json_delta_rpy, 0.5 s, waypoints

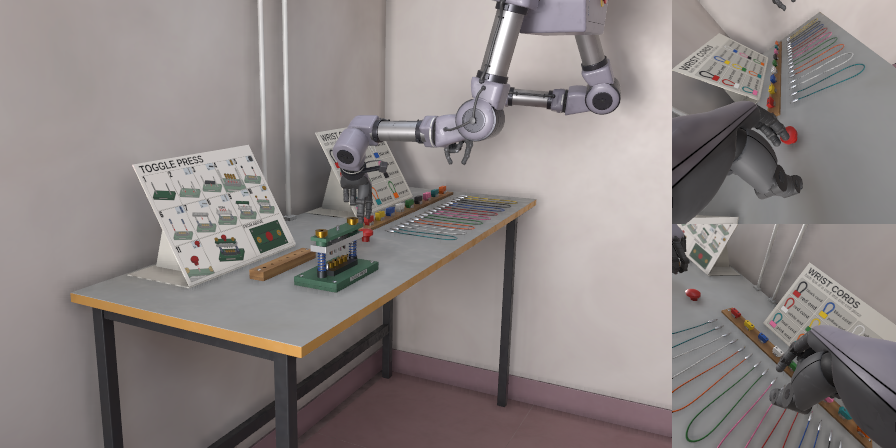R 352 -299 182, -4 13 -99, 96 26 0, 13, tips 15 27 125, 22 67 126, 5 43 74, -11 40 66, -27 38 59. L 433 182 86, -1 0 -100, -33 95 0, 53, tips 15 -13 124, 24 -81 125, 5 -81 125, -11 -40 66, -27 -37 59. Base. Camera -412 1809 496, 48 -85 -23, -87 -49 0

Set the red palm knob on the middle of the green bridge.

{"right": {"position": {"x": -0.1, "y": -0.2, "z": 0.0}, "rotation": {"roll": 0.1, "pitch": 0.0, "yaw": 0.0}, "thumb": {"thumb_x": -0.1, "thumb_y": 0.1, "thumb_z": 0.0}, "index": {"index_x": 0.2, "index_y": 0.0, "index_z": 0.0}, "middle": {"middle_x": 0.0, "middle_y": 0.0, "middle_z": 0.1}, "ring": {"ring_x": -0.2, "ring_y": 0.0, "ring_z": 0.1}, "little": {"little_x": -0.3, "little_y": -0.1, "little_z": -0.5}}, "left": {"position": {"x": 31.8, "y": -72.4, "z": -32.0}, "rotation": {"roll": 0.2, "pitch": -0.5, "yaw": 10.1}, "thumb": {"thumb_x": 0.4, "thumb_y": 0.1, "thumb_z": -0.5}, "index": {"index_x": 0.1, "index_y": 0.0, "index_z": 0.0}, "middle": {"middle_x": 0.0, "middle_y": 0.3, "middle_z": -0.5}, "ring": {"ring_x": -0.2, "ring_y": -0.3, "ring_z": -0.7}, "little": {"little_x": -0.5, "little_y": 0.1, "little_z": -0.7}}, "base": {"forward": 0.0, "left": 0.1, "turn_left": 0.0}}
